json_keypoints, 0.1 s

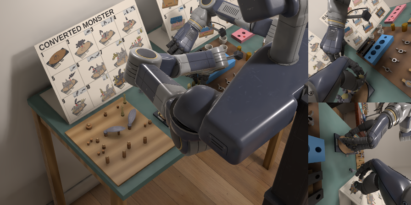R 580 -193 97, 44 44 -78, -61 79 10, 12, tips 15 33 124, 24 61 125, 6 60 125, -10 40 66, -21 40 59. L 437 -201 72, -2 0 -100, -94 33 2, 9, tips 15 -35 125, 24 -58 126, 6 -59 126, -10 -41 62, -21 -40 56. Base. Camera -402 787 1345, 50 -46 -73, -66 -75 1
{"right": {"points": [527.5, -246.0, 191.0, 590.3, -205.6, 95.7, 570.6, -180.2, 99.0], "thumb": [15.4, 33.3, 124.0], "index": [24.1, 61.0, 125.2], "middle": [6.0, 60.2, 124.6], "ring": [-10.2, 40.3, 66.0], "little": [-21.2, 39.6, 59.5]}, "left": {"points": [439.4, -201.4, 191.6, 424.0, -196.7, 71.8, 450.9, -206.2, 71.4], "thumb": [14.6, -34.8, 124.6], "index": [23.7, -57.8, 126.5], "middle": [6.3, -59.1, 125.9], "ring": [-9.7, -40.8, 61.9], "little": [-21.2, -40.1, 55.7]}, "base": [0.0, 0.0, 0.000]}

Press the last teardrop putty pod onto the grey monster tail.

{"right": {"points": [527.6, -245.7, 191.2, 590.3, -205.2, 95.8, 570.7, -180.1, 99.0], "thumb": [15.3, 33.1, 124.0], "index": [24.1, 61.1, 125.2], "middle": [6.0, 60.3, 124.6], "ring": [-10.3, 40.3, 66.1], "little": [-20.9, 39.6, 59.5]}, "left": {"points": [439.4, -201.3, 191.3, 422.3, -196.0, 71.5, 452.6, -206.7, 71.0], "thumb": [14.8, -33.4, 124.4], "index": [23.6, -59.1, 125.8], "middle": [6.3, -60.3, 125.2], "ring": [-9.7, -40.8, 61.8], "little": [-20.9, -40.2, 55.6]}}
